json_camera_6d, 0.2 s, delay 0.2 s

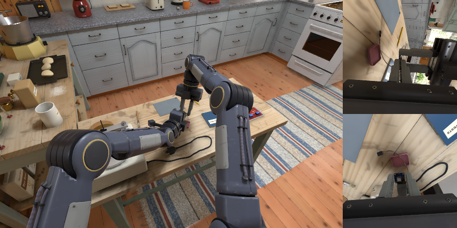R 65 -10 845, -15 89 43, 90 30 -31, 27. L 55 6 824, 40 -34 85, 14 -89 -43, 2. Camera 1479, 0 -72 -69
{"right": {"position": [0.065, -0.010, 0.845], "rotation": [0.400, -0.340, 0.851, 0.904, 0.298, -0.306], "gripper": 0.027}, "left": {"position": [0.055, 0.006, 0.824], "rotation": [-0.906, -0.292, 0.305, 0.143, -0.892, -0.429], "gripper": 0.002}}

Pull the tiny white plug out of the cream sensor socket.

{"right": {"position": [0.064, -0.009, 0.845], "rotation": [0.400, -0.340, 0.851, 0.904, 0.298, -0.306], "gripper": 0.027}, "left": {"position": [0.055, 0.007, 0.824], "rotation": [-0.906, -0.292, 0.305, 0.142, -0.892, -0.430], "gripper": 0.000}}
